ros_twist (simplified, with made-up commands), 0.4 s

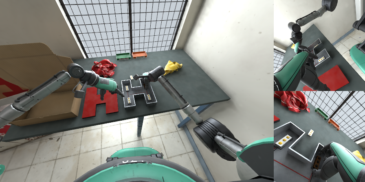R 564 -101 18, -1 1 -100, 99 12 -1, 34, tips 15 13 124, 15 81 125, 6 43 74, -10 40 66, -22 39 59. L 421 105 92, 0 0 -100, -12 99 0, 71, tips 15 12 123, 15 -105 124, 6 -43 74, -10 -41 66, -21 -39 60. Base. Head -4 46. Camera 127 -6 521, 61 -5 -79, -7 -100 1

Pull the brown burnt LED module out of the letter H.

right_twist: {linear: {x: -0.001, y: 0.000, z: 0.000}, angular: {x: 0.00, y: 0.00, z: 0.00}}
right_gripper: {position: 0.031}
right_thumb: {thumb_x: 0.002, thumb_y: 0.002, thumb_z: 0.000}
right_index: {index_x: 0.000, index_y: -0.013, index_z: 0.000}
right_middle: {middle_x: 0.000, middle_y: 0.000, middle_z: 0.000}
right_ring: {ring_x: 0.000, ring_y: 0.000, ring_z: 0.000}
right_little: {little_x: 0.000, little_y: 0.000, little_z: 0.000}
left_twist: {linear: {x: 0.000, y: 0.000, z: 0.000}, angular: {x: 0.00, y: 0.00, z: 0.00}}
left_gripper: {position: 0.071}
left_thumb: {thumb_x: 0.000, thumb_y: 0.000, thumb_z: 0.000}
left_index: {index_x: 0.000, index_y: 0.000, index_z: 0.000}
left_middle: {middle_x: 0.000, middle_y: 0.000, middle_z: 0.000}
left_ring: {ring_x: 0.000, ring_y: 0.000, ring_z: 0.000}
left_little: {little_x: 0.000, little_y: 0.000, little_z: 0.000}
cmd_vel: {linear: {x: 0.000, y: 0.000}, angular: {z: 0.000}}
head: {pan: 0.00, tilt: 0.00}
